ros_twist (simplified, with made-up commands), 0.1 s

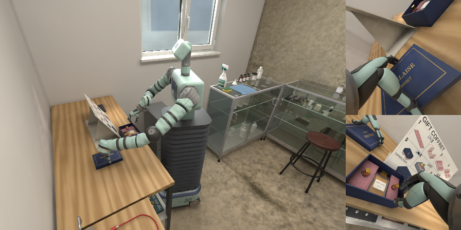R 388 -53 98, 8 0 -100, 100 6 8, 24, tips 13 21 105, 18 58 105, 4 58 105. L 564 234 12, 0 1 -100, -35 94 1, 81, tips 13 31 89, 18 -110 90, 4 -111 91. Base. Camera 345 1128 864, -20 -83 -51, -98 20 5

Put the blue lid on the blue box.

right_twist: {linear: {x: 0.000, y: 0.000, z: 0.000}, angular: {x: 0.00, y: 0.00, z: 0.00}}
right_gripper: {position: 0.024}
right_thumb: {thumb_x: 0.000, thumb_y: 0.000, thumb_z: 0.000}
right_index: {index_x: 0.000, index_y: 0.000, index_z: 0.000}
right_middle: {middle_x: 0.000, middle_y: 0.000, middle_z: 0.000}
left_twist: {linear: {x: 0.000, y: 0.000, z: 0.000}, angular: {x: 0.00, y: 0.00, z: 0.00}}
left_gripper: {position: 0.081}
left_thumb: {thumb_x: 0.000, thumb_y: -0.049, thumb_z: 0.044}
left_index: {index_x: 0.000, index_y: 0.056, index_z: 0.046}
left_middle: {middle_x: 0.000, middle_y: 0.055, middle_z: 0.045}
cmd_vel: {linear: {x: 0.000, y: 0.000}, angular: {z: 0.00}}
